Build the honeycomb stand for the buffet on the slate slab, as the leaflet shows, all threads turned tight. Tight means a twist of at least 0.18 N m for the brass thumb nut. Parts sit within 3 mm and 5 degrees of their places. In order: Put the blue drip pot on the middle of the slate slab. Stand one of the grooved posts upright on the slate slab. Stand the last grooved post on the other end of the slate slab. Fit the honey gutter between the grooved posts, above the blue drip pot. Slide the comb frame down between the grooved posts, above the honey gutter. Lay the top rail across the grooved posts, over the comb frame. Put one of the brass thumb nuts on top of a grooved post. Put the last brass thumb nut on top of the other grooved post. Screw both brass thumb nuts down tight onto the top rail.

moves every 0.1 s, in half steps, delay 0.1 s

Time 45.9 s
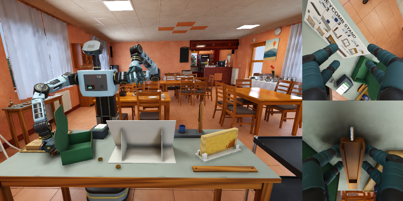C514 R334643474499594534400500498032t519476630i519524631m481524631r481476631e303545508 L478527484499590456437465431051t518534631i519466631m481467631r481534631e509522562

Rr500536482
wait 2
R497496503
R497482503
R499464501
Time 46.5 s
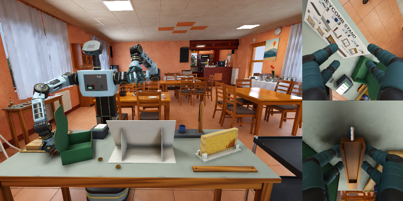C514 R334643474499594534400500498031t519476630i519524631m481524631r481476630e303545508 L478527484499590456437465431051t518534631i519466631m481467631r481534631e509522562

R497444494e491460495
R495430487e491456495
R495418479
R494408478
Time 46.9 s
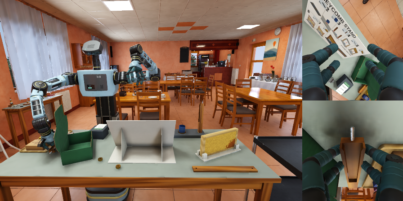C514 R333636473499594533400500498031t519476630i519524631m481524631r481476630e301539508 L477527484499590456437465431051t518534631i519466631m481467631r481534631e509522562

R495386482
R497366492
R499350499
R497344503
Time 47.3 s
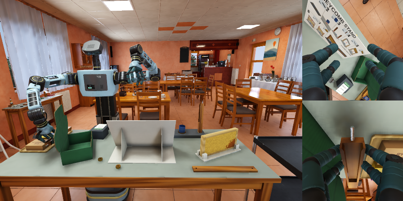C514 R333619470499594533400500498031t519476630i519524631m481524631r481476630e297530509 L478527483499590456437465431051t518534631i519466631m481467631r481534631e509522562

R499340504e481426517
R497338503e488426519
R499338504e495430517
R499338501e500436517
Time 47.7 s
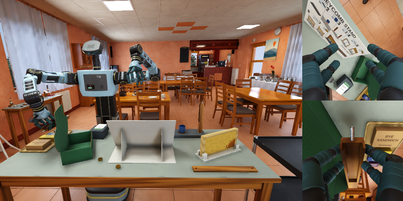C514 R333590470499594533400500498031t519476630i519524631m481524631r481476630e292514513 L477527484499590456437465431051t518534631i519466631m481467631r481534631e509522562

R500340503e506440517
R499344504e512444514
R499358504e516452512
R499376504e519458509
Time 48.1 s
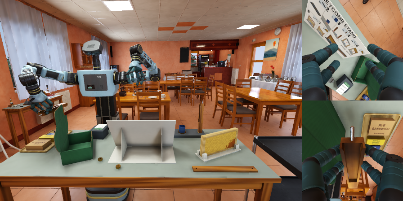C514 R333564470499594533400500498031t519476630i519524631m481524631r481476630e292504516 L477527484499590456437465431051t518534631i519466631m481467631r481534631e509522562

R499406504
R500432503
R499460501
hold
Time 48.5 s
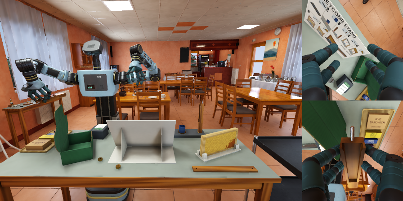C514 R333550470499594533400500498031t519476630i519524631m481524631r481476630e294500517 L478527484499590456437465431051t518534631i519466631m481467631r481534631e509522562

R497494503
hold
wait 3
B500502500
B499507500
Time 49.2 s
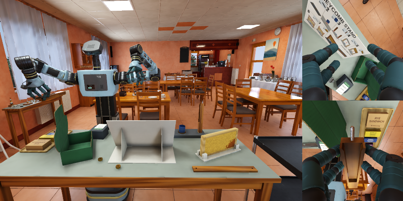C514 R333548470499594534400500498031t519476630i519524631m481524631r481476630e294500517 L478527484499590456437465431051t518534631i519466631m481467631r481534631e509522562

B499512500
R504498504501500501500 B498517500
B498522500
B497527500
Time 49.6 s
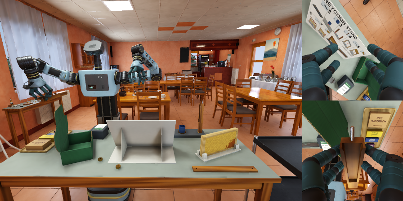C514 R337548470500594534400500498031t519476630i519524631m481524631r481476630e299500518 L481527484499590456437466431051t518534631i519466631m481467631r481534631e514522563

B497531500
B496535499
B496538499
Rt500521492 B496542500
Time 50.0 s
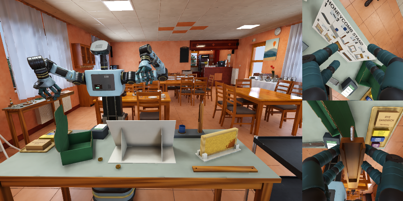C514 R350548471499594534400500498031t519476630i519524631m481524631r481476630e312500519 L495527485499590456437465431051t518534631i519466631m481467631r481534631e527522564

B495546500
B495550500
B495553500
B494556500
